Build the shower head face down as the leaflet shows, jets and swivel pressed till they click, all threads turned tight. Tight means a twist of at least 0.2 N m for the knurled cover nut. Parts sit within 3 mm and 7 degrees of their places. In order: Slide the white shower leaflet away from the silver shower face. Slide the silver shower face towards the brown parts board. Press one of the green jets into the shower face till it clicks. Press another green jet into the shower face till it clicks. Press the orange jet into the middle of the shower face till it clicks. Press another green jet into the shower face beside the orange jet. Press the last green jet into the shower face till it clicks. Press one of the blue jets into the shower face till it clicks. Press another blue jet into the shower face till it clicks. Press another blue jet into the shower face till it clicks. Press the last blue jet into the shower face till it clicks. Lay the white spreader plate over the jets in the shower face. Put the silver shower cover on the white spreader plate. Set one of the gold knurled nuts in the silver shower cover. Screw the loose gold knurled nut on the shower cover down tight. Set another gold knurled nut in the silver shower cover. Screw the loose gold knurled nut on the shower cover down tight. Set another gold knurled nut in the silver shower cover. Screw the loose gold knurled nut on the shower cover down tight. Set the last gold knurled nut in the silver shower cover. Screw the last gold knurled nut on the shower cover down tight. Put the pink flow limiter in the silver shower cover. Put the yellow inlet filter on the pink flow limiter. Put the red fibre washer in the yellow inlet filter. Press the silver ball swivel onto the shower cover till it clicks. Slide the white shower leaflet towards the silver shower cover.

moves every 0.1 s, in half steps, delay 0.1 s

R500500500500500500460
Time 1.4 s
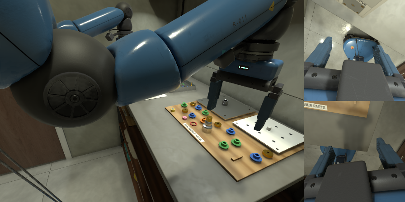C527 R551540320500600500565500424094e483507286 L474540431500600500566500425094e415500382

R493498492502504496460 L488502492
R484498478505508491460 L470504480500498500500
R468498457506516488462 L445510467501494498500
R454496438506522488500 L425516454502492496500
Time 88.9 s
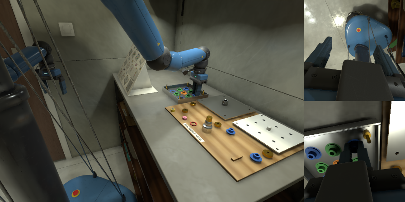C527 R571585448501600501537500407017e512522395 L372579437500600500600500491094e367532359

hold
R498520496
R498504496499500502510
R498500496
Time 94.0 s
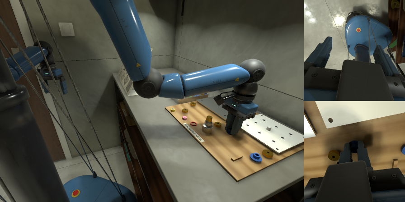C527 R581583361500600500537500407017e502534360 L373579438500600500600500491094e367532359

R500492500
R500480500
R500470500
R498464499
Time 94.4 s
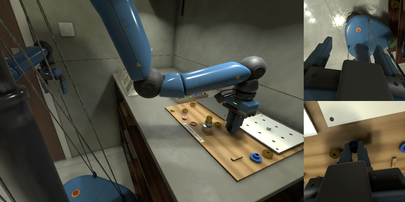C527 R581581361500600500537500407017e502534360 L373579438500600500600500491094e367532359

R493460515
R482458543
R470466571
R461482589
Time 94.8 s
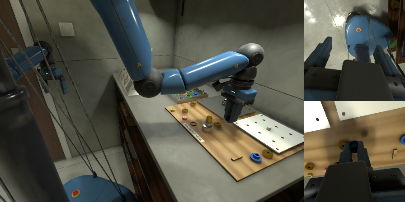C527 R577571370500600500537500407017e501535362 L373579438500600500600500491094e367532359

R459496599
R459500599
R459500599
R459500599503498499500
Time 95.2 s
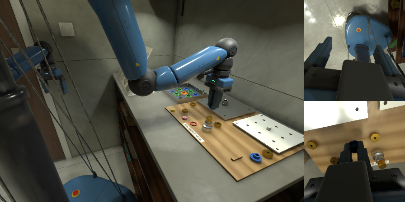C527 R569570389500600499537499407017e497536367 L373579438500600500600500491094e367532359

R459500599
R459500599
R459500599
R456500600501500503500
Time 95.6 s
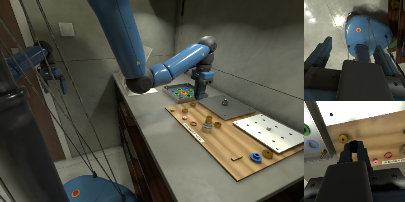C527 R559571414501600500537500407017e494536374 L373579438500600500600500491094e367532359

R458498601
R459498599
R459500599
R459500599
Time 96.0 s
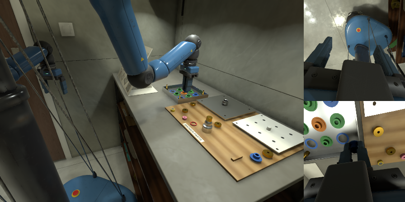C527 R550570434500600500537500407017e494534380 L373579438500600500600500491094e367532359

R460498598500500500500
R460498598
R466498585
R473498561
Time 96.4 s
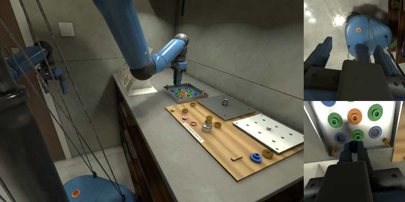C527 R540570457500600499537499407017e495529394 L373579438500600500600500491094e367532359

R484498537
hold
R500500500
hold
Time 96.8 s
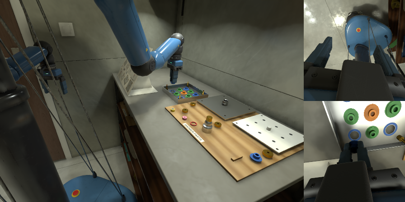C527 R538570462500600500537500407017e496528397 L373579438500600500600500491094e367532359

hold
hold
R500514500
R500530500
R500542500
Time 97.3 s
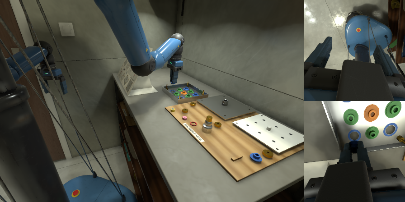C527 R538572462500600500537500407017e496528397 L373579438500600500600500491094e367532359

R500548500
R500540500
R500528500
R500518500
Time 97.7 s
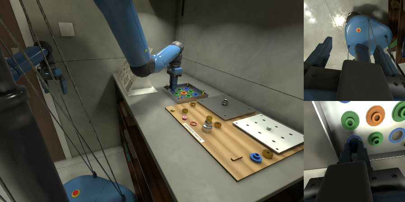C527 R538581462500600500537500407017e495529396 L373579438500600500600500491094e367532359

R500518500
R500528500
R498536499
R499540497
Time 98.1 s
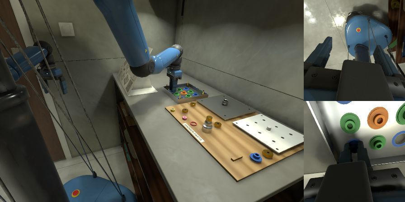C527 R539584462500600500537500407017e495529396 L373579438500600500600500491094e367532359

R498538499
hold
R498538499
hold
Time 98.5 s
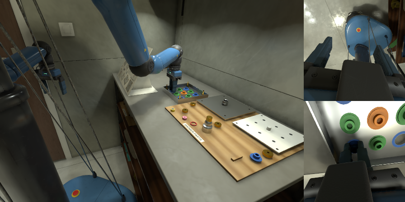C527 R539585462501600500537500407017e495529396 L372579437500600500600500491094e367532359

hold
R498520499
R498504499499500502510
R498500499
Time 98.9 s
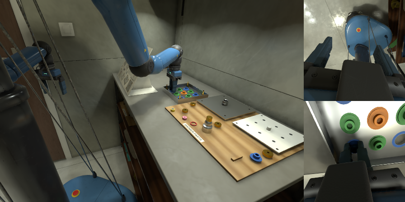C527 R539585462501600500537500407017e495529395 L372580437500600500600500491094e367532359

hold
hold
hold
hold
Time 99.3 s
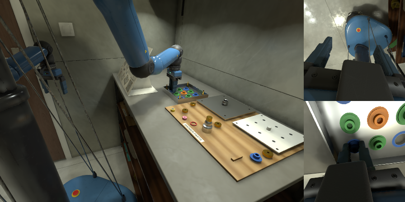C527 R538585462500600500537500407027e494529395 L373579438500600500600500491094e367532359

R502498501
R502484501
R500468500
R498456499
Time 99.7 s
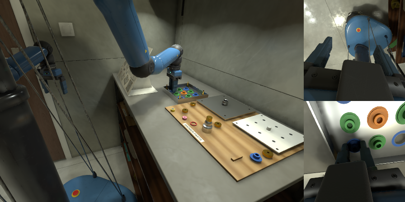C527 R539584462500600500537500407027e495529395 L373579438500600500600500491094e367532359

R500448496500500500503
R508442476
R518444452
R526464424
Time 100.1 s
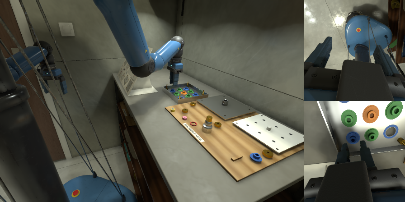C527 R540571459500600500537500407027e495530393 L373579438500600500600500491094e367532359

R532486407
R537496400501500498500
R537500400502500497500
R536502402503500495500
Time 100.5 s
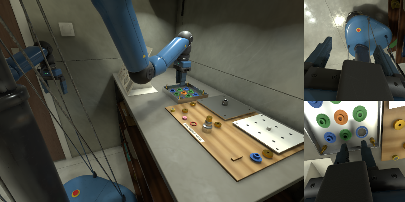C527 R546567441501600501537501407030e494533385 L373579438500600500600500491094e367532359

R536500402503500495500
R535500399500500496500
R535500399
R537500400498500496500
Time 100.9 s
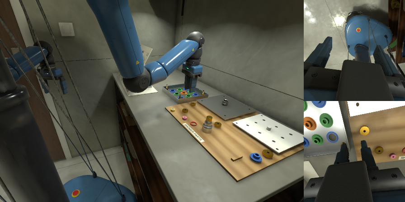C527 R554567419504600504538502407030e491537373 L373579438500600500600500491094e367532359

R537502400
R537500400498502496500
R537500400497502498500
R535500399
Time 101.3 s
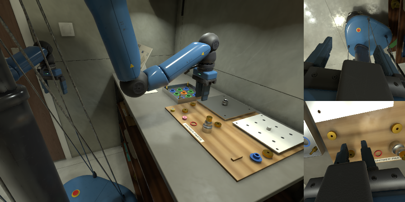C527 R563567394506600503537500407030e490538366 L373579438500600500600500491094e367532359

R535500399497500501500
R535500399496500502500
R537500400
R537500400497500501500
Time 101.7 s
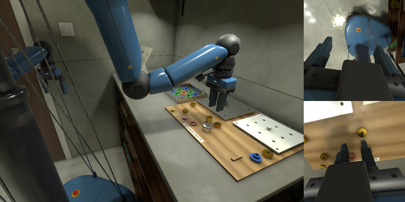C527 R570567374505600502537500407030e493537363 L373579438500600500600500491094e367532359

R535500399496500502500
R535500399497500505500
R534500401497500508500
R533502403498500506500
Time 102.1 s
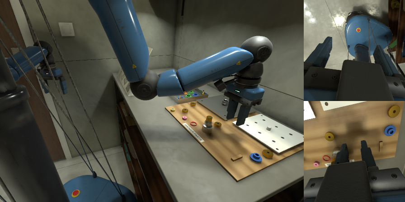C527 R578567352503600501537499407030e501535357 L373579438500600500600500491094e367532359

R533504407
R524514432
R514522459
R506514483
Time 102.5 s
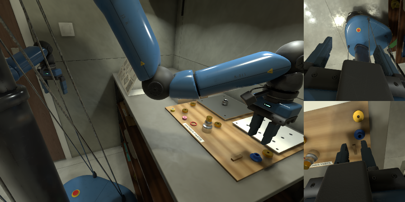C527 R585570331500600500537500407030e510531350 L373579438500600500600500491094e367532359

R502504497
hold
hold
hold
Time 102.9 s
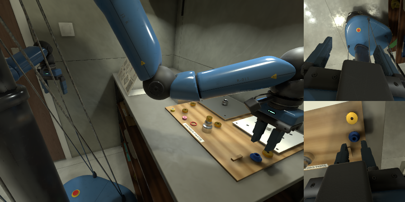C527 R585571330500600500537500407030e510531350 L373579438500600500600500491094e367532359

hold
R500516500
R500532500
R499544502
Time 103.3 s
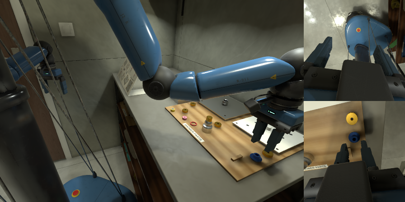C527 R585573330500600500537500407030e509531350 L373579438500600500600500491094e367532359

R500548500
R500538500
R500522500500500500500
R500510500
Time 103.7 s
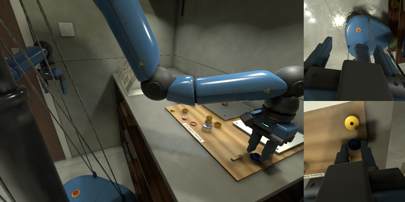C527 R585582330500600500537500407030e508531350 L373579438500600500600500491094e367532359

hold
hold
R500500500500500500470
hold
hold
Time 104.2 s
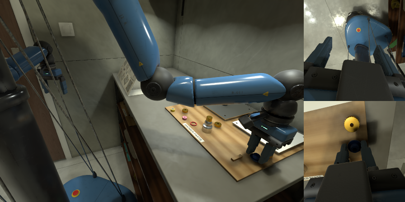C527 R585583330500600500537500407029e508531350 L373579438500600500600500491094e367532359

R500498500
hold
hold
R500498500
R500488500
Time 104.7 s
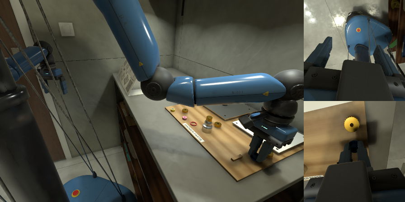C527 R585583330500600500537500407017e508531350 L373579438500600500600500491094e367532359

R500476500
R500466500
R498460503
R493444519
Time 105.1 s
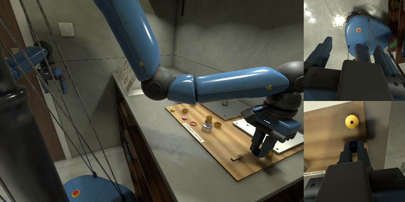C527 R585577330500600500537500407017e509531350 L373579438500600500600500491094e367532359

R486434541
R479448567499500494500
R472468589500500488500
R466486599500500488500
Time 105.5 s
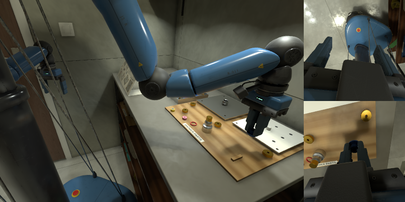C527 R581565344505600499537497407017e504534355 L373579438500600500600500491094e367532359

R467496602501500491500
R467500602503500495500
R468500600504500498500
R467502602506500499500
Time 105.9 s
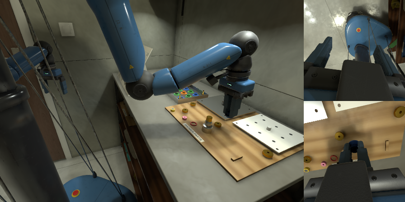C527 R574564364510600500537496407017e496536360 L373579438500600500600500491094e367532359

R466502604
R465500601504500500500
R465500601504500500500
R464500603504500500500
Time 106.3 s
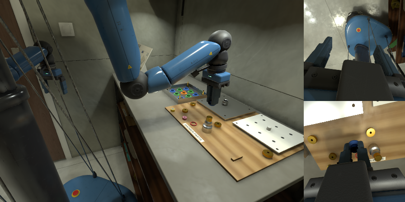C527 R566564389510599503537499407017e490538365 L373579438500600500600500491094e367532359

R466500604504498500500
R467500602505498503500
R467500602504500505500
R464500603
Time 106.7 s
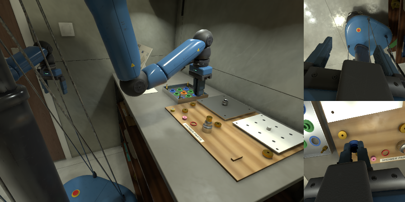C527 R558564412509599505537501407017e490537371 L373579438500600500600500491094e367532359

R464502603501500506500
R464508598499500509500
R467514590496500510500
R476524565495500508500
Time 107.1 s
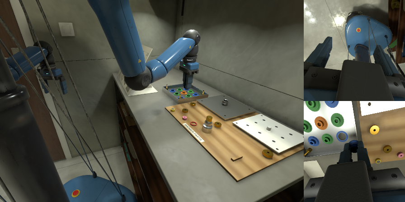C527 R550566431504600504537502407017e492535378 L373579438500600500600500491094e367532359

R485530538493500507500
R493520515
hold
hold
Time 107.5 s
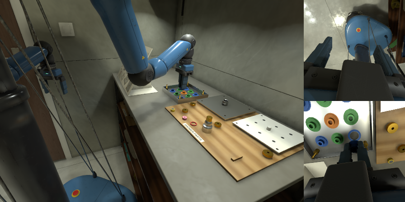C527 R547570439500600500537500407017e494534384 L373579438500600500600500491094e367532359

hold
R500514500
R502530501
R502542501
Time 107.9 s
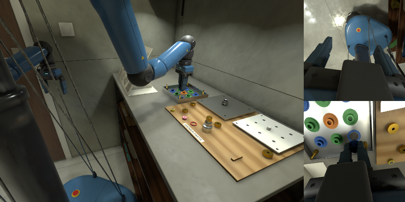C527 R548574439500600500537500407017e494534383 L373579438500600500600500491094e367532359

R500548500
R498540499
R498528499
R500518500
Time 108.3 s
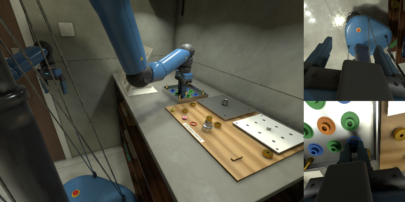C527 R548582439500600500537500407017e492534382 L373579438500600500600500491094e367532359

R500518500
R500528500
R500538500
R500540500
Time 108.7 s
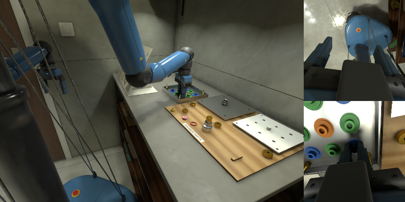C527 R548585439501600500537500407017e492534382 L372579438500600500600500491094e367532359

R500538500498500503500
hold
hold
hold
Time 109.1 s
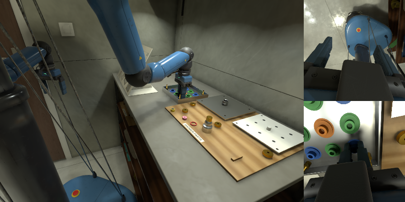C527 R548585439501600500537500407017e493534382 L372580437500600500600500491094e367532359

hold
R500520500
R500504500499500502510
R500500500
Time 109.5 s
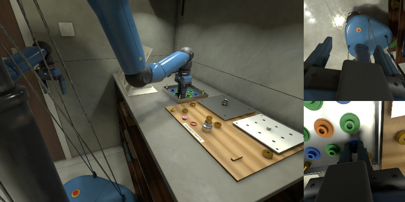C527 R548585439501600500537500407017e492535382 L373580438500600500600500491094e367532359

hold
hold
R500500500
hold
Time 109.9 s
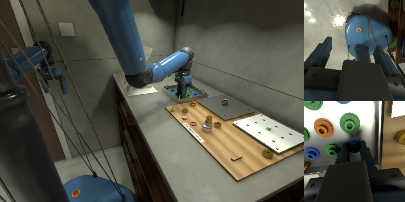C527 R547585439500600500537500407027e492535382 L373579438500600500600500491094e367532359

R502496501
R500484500
R500468500
R498456499
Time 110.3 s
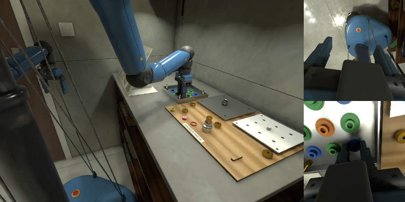C527 R548582439500600500537500407027e492534382 L373579438500600500600500491094e367532359

R503450495
R521456478
R541466457
R557480439
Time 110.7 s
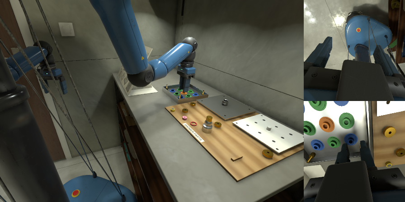C527 R552572434500600500537500407027e495534382 L373579438500600500600500491094e367532359

R566492428
R571498424
R571500424
R568500425
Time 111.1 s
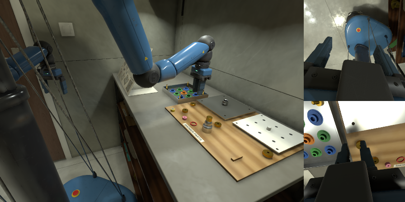C527 R566571420500600500537500407027e500533379 L373579438500600500600500491094e367532359

R569500428
R569500428
R568500425
R568498425500498500500
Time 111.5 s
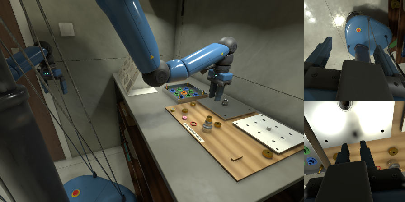C527 R583571401500600500537500407027e510530374 L373579438500600500600500491094e367532359

R570498426
R570500426
R570500426
R568498425
